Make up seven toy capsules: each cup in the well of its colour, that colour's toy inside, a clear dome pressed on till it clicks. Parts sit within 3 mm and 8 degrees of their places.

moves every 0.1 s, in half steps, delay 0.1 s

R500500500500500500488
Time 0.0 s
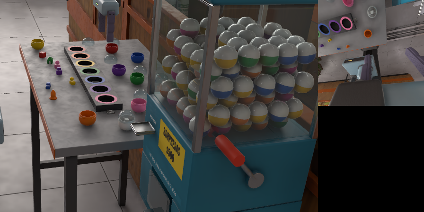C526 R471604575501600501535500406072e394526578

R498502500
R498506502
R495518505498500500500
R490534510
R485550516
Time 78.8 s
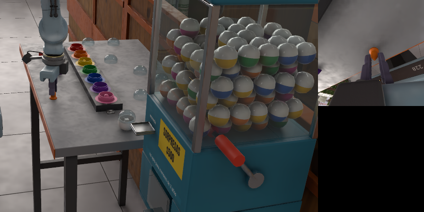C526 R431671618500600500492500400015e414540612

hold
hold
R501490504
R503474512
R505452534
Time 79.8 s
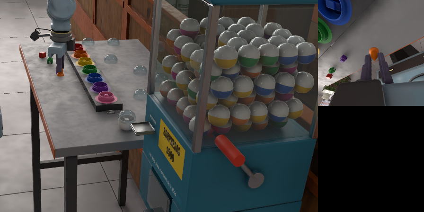C526 R434658643500600500492500400015e398537623

R512500618
R514502620500500500500
R514502618
R514500620
R514500618
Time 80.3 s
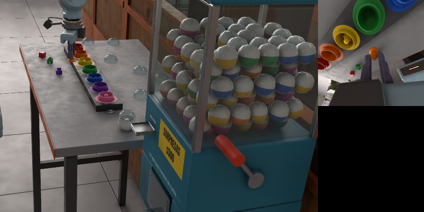C526 R437658676499600500492500400015e397546640

R513502614
R513506604
R512508590
R509508557
R504504528
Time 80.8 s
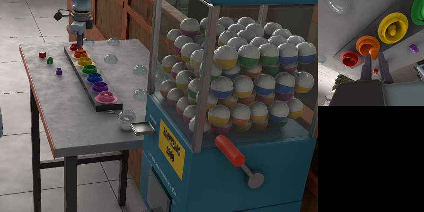C526 R440659701499600500492500400015e398558653

R500502510
hold
hold
hold
R500512500498500498500
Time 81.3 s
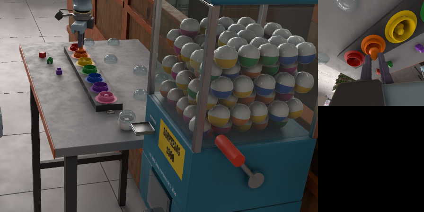C526 R440660702499600500492500400015e398558654

R500526500496500499500
R498530500494500499500
R500526500494500501500
R500520500496500501500
R502514500
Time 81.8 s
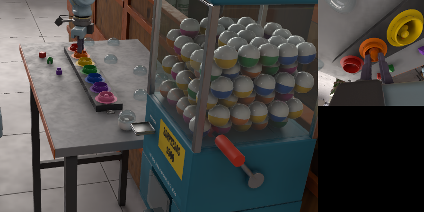C526 R440666703499600496492495400015e398563658

R500506500
R500504500500500500503
hold
hold
hold
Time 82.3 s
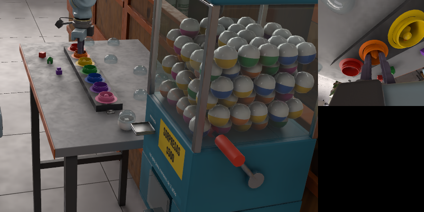C526 R440667703500600496492495400017e399564658

R500498500500500500497
hold
R500500500
hold
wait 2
R500488500
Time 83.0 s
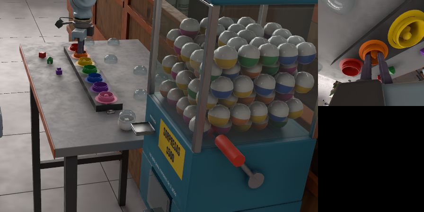C526 R440667703500600496492495400014e399564658

R498478500500502500500
R488480501502504500500
R472490504504508499500
R444496508504518499500
R419498512504524499516e436482508
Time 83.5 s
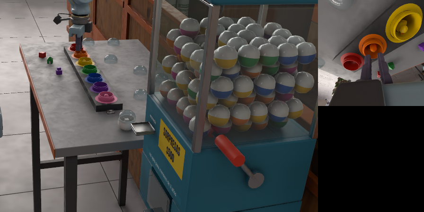C526 R436664703500600497487497401014e393560657

R401500514502528500500e426482508
R399500514502528500500e428484506
R408500512502522500500
R418500510502514500500
R446502506500508500500
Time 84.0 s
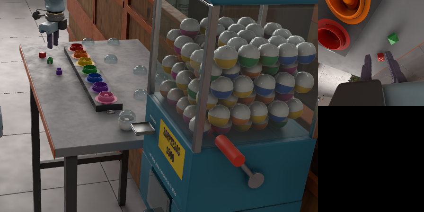C526 R413663706500600500466500406030e378556659

R474500504
hold
hold
hold
hold
R498512502
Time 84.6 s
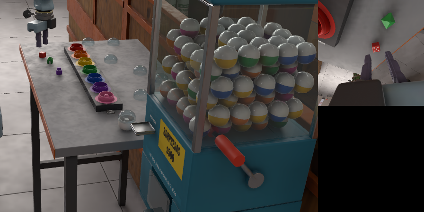C526 R405664707500600500462500407030e373555659

R498524502
R500530500
R502526498
R499518496
R496514493
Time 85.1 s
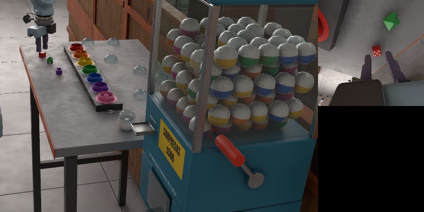C526 R405670707500600500462500407030e374559661

hold
hold
hold
R500500500500500500488
hold
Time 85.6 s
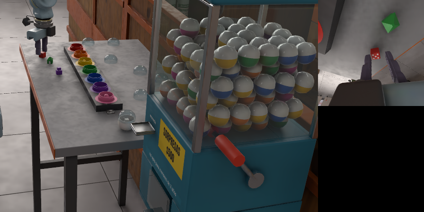C526 R404671707500600500462500407030e374559662

hold
R500500500500500500497
hold
hold
R502488502500500500496
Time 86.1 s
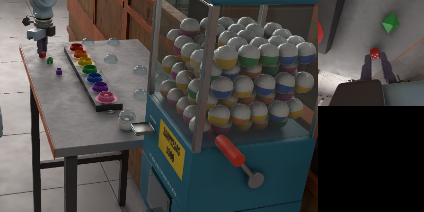C526 R404671707500600500462500407019e374559662

R509474504500498500508
R532452515500488500500
R556440529500478500500
R580450539500472500500
R597472548500470500500
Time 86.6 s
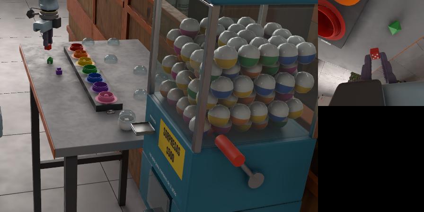C526 R413660711500600500473500404019e380557659

R594494547500474500500
R583504541500482500500
R551508526502492500500
R527508512
R509504504
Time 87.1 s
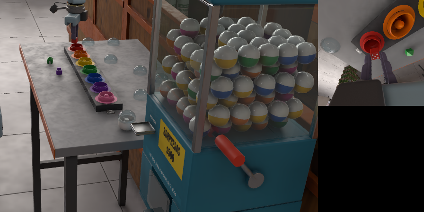C526 R433659721500600500490500401019e393567663

hold
hold
R498498500500498500500
hold
R500500500
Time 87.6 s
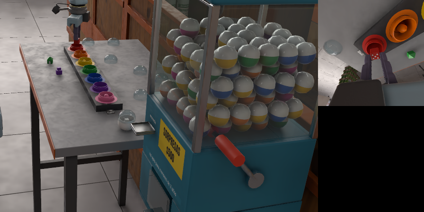C526 R434659721500600500491500400019e393567664

R500502500
R500512500
R498520502
R498524502
R500522500
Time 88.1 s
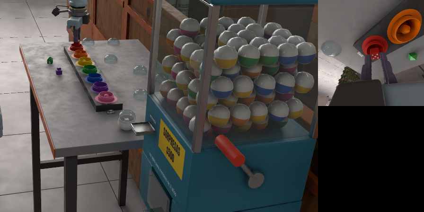C526 R434662721500600500490500400019e393568664

R500518500
R500512500
hold
hold
R500500500
R500500500500500500510
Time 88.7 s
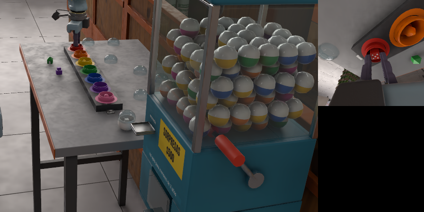C526 R434666721500600500491500400019e394570665

R500500500500500500508
hold
hold
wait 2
R500492500
R497486497
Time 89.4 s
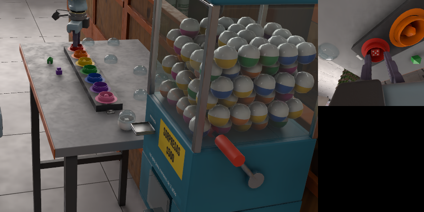C526 R434665721500600500490500400027e394570665

R489488486500498500500
R477496470500494500500
R462500451500490500500
R451500435500488500500
R445498428500488500500
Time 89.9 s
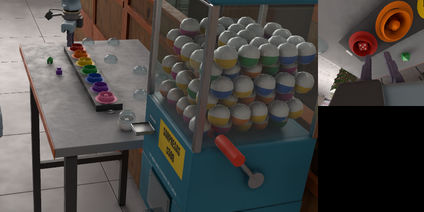C526 R427664713500600500496500400027e391564662

R445498426498488500500
R448500434498490500500
R456500442500492500500
R473500463
R485500481
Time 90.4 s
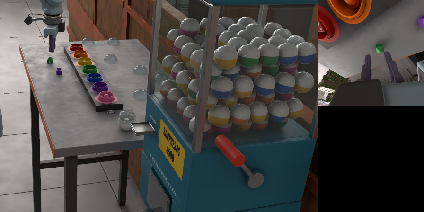C526 R414663695500600501505501400027e384550651

hold
R498500498
R500500500
hold
R502502500498500500500
R502508500492502500500
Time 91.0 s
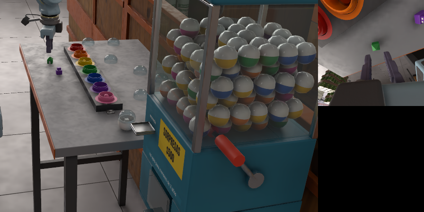C526 R413664694500600500505500400027e384550651

R502514502485502499500
R500518502473500500500
R502518500463500498500
R500518502460500497500
R500518500459500499500
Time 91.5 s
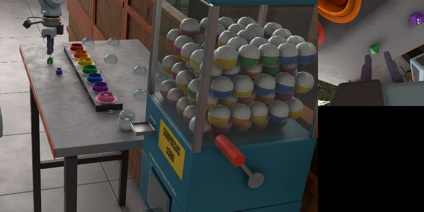C526 R413667694501597477504477403027e380560662

R502518500459502499500
R502516500461502498500
R498512500469500499500
R500510500481500498500
R501508494492500500500
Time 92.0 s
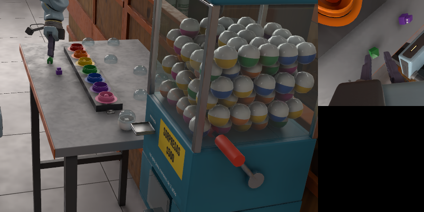C526 R413671695502585447503447416027e378574672

R500506490496500501500
hold
R500500498500500500485
hold
hold
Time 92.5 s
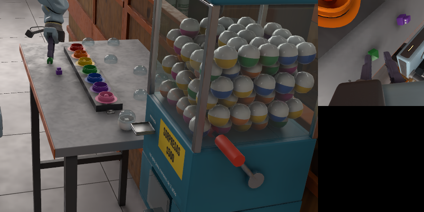C526 R413672693502583444503444417021e378575672

hold
hold
R500500500500500500496
hold
hold
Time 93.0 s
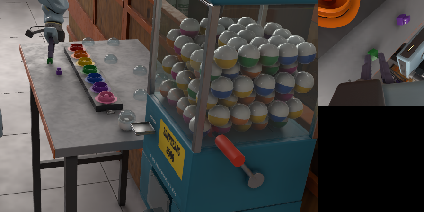C526 R413672693502583444503444417016e378575672

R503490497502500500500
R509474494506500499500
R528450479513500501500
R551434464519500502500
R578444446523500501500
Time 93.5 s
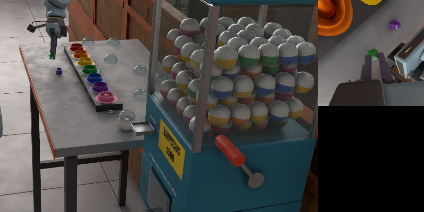C526 R420663689502588452503452412016e381564665

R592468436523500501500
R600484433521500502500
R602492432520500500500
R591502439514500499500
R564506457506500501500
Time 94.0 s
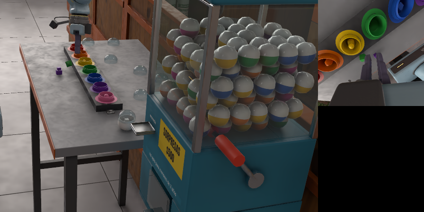C526 R446658671501595469503469405012e397555651

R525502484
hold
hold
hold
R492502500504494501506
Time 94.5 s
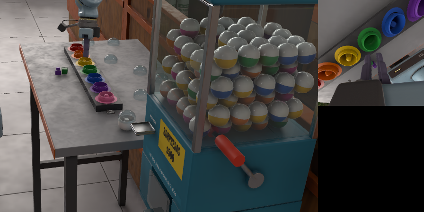C526 R449659669501595470504470405012e399555650

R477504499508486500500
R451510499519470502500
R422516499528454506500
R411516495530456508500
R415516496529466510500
